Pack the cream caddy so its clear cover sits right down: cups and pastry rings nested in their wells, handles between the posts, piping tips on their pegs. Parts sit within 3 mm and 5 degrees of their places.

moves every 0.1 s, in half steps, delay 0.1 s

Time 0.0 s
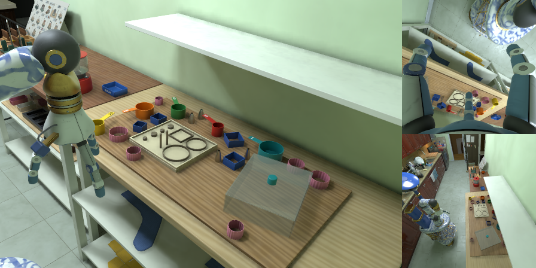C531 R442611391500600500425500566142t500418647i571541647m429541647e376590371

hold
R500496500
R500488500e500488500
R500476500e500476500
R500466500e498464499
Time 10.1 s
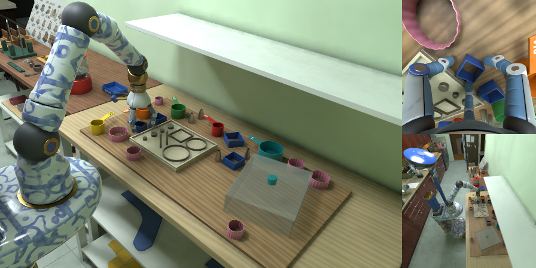C531 R449670544500600500535500594063t500460646i535520647m466520647e423559485

Rt500511500i490494500m511494500
Rt500505500i496498500m503498500
Rt500502499i495497498m505497498
Rt500506497i488494495m512494495
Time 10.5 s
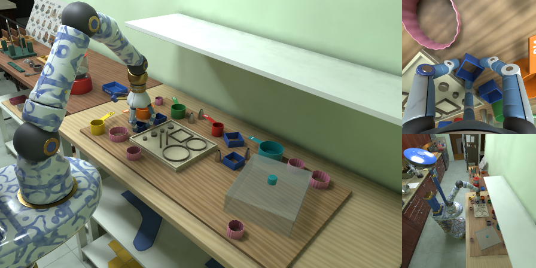C531 R449670544500600500535500594045t500471646i528515647m473515647e423559485

Rt500512496i481490492m519490492
Rt500511496m519491492
R501494498
R501482498t500509497
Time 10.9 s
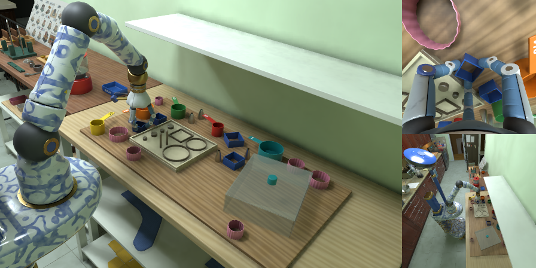C531 R449670544500600500535500594040t500474645i526513646m474513646e423558485

R506464499500494500500
R518448497500484500500
R530444493500474500500
R540456489500466500500
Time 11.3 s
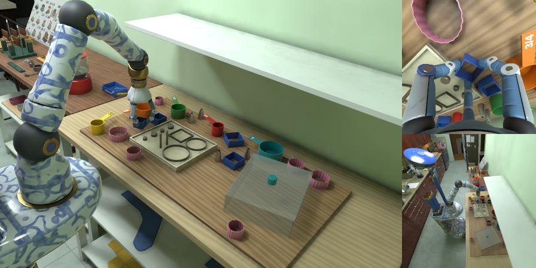C531 R452661543500600500525500597040t500474645i526513646m474513646e423556480

R545468488500464500500
R548480487500462500500
R549488485500462500500
R547494484500462500500
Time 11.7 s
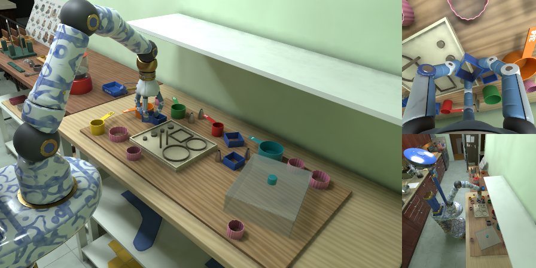C531 R461656541500600500501500600040t500474645i526513646m474513646e427556477

R547496484500462500500i481493492m519493492
R547500484501462498500
R547504484501462498500
R546506486501462498500
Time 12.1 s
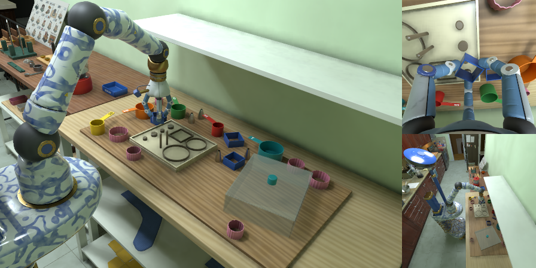C531 R472656537501600501470499595040t500474645i526513646m474513646e432557476

R547508484501462498500
R547510484501462498500
R547514484501462498500
R547516484501464498500
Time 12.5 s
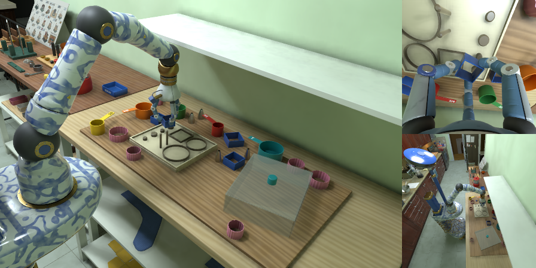C531 R481658534501600501448499586040t500474645i526513646m474513646e438560474

R546516486501464498500
R544516489497466501500
R534514495497474501500
R520516498497486501500
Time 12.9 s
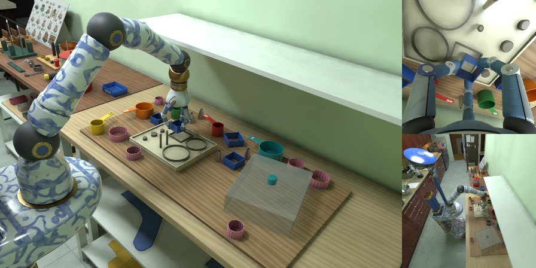C531 R490661531501600501429500570040t500474645i526513646m474513646e444564474

R507512500
hold
hold
R498500499
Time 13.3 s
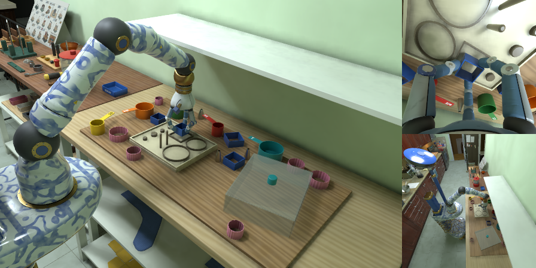C531 R492663531500600500426500567040t500474645i526513646m474513646e446565475

hold
Ri481494493
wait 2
R498502499
R496504500
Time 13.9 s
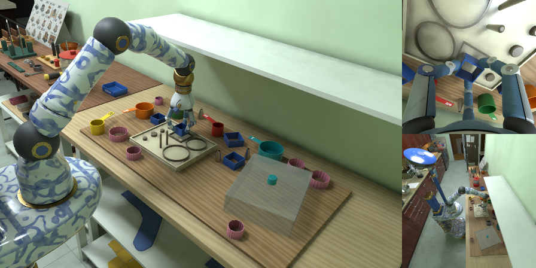C531 R492663531501600500426500567040t500474645i526513646m474513646e445565475

R497506501501500498500
R499506502m520494492
R500508500
R498510499
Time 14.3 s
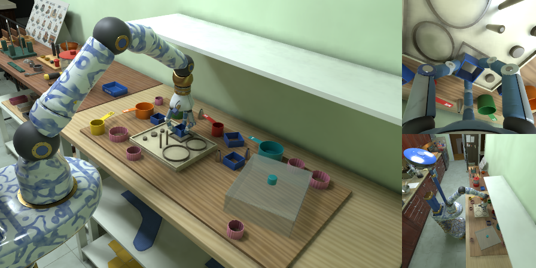C531 R491665532501600500426501567040t500474645i526513646m474513646e445565475

R499512497
R501510498
R502506501
hold
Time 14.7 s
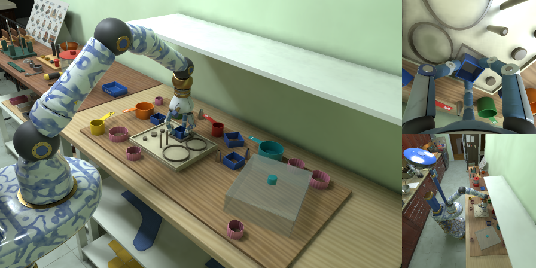C531 R491667531501600500426501567040t500474645i526513646m474513646e446566475

R500500500
hold
Rt500506498i485495495m515495495
R500500500t500502499i495498498m505498498
Rt500499500i501500500m499500500
Rt500499500i501501500m499501500
Rt500498500i501501500m499501500
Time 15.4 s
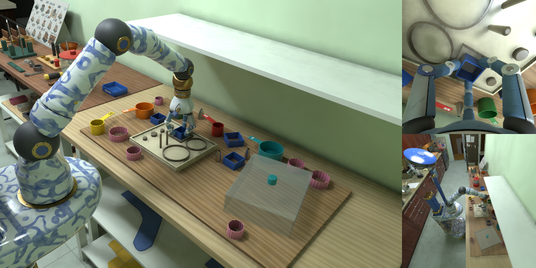C531 R491667531501600500426501567043t500473645i528514646m473514646e446566475

Rt500498500i501501500m499501500
Rt500494500i504503500m496503500
R500490500t500487501i509507500m491506500
R500480500t500487501m491506500
R497470501t500491501
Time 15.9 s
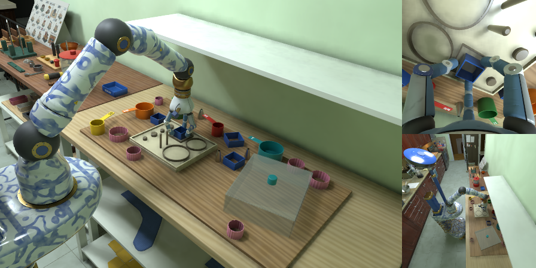C531 R491665531501600500426501567064t500461646i535520646m465519646e445565475

R492468505501500498500m497503500
R482472517503500495500
R467480534504498490500t500499500
R453490553503496488500
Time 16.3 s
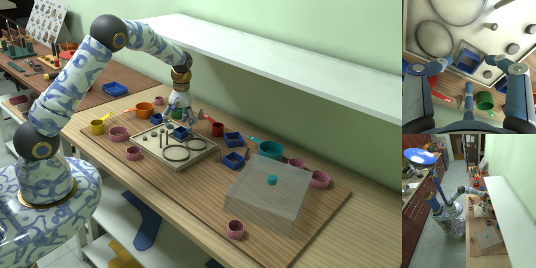C531 R489660534504600502426502567070t500457646i537521646m462522646e441562475

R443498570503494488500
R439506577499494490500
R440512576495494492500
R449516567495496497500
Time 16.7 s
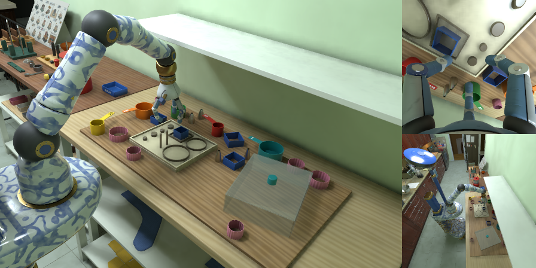C531 R477660548512599502424508564071t500456646i538521646m462522646e435563483

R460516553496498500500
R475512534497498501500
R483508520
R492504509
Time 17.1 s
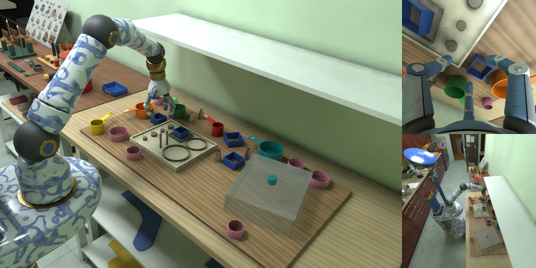C531 R470663558512599499423510563071t500456646i538521646m462522646e434568490

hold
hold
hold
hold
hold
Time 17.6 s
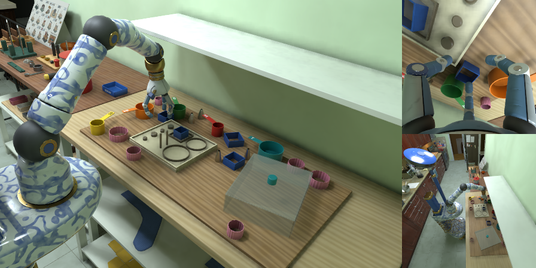C531 R469663559512599500423510562071t500456646i538521646m462522646e434568490

hold
R502500504502494501500
R504498509503488502500
R506498513506480501500
R506498513509474501500
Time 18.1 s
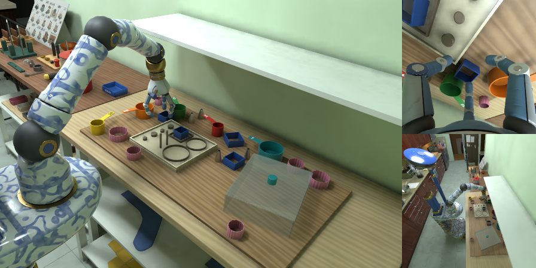C531 R470663561511599503418508556071t500456646i538521646m462522646e435568490

R507498511511470502500
R505496510511468502500
R505498510512468500500
R507498511513470498500
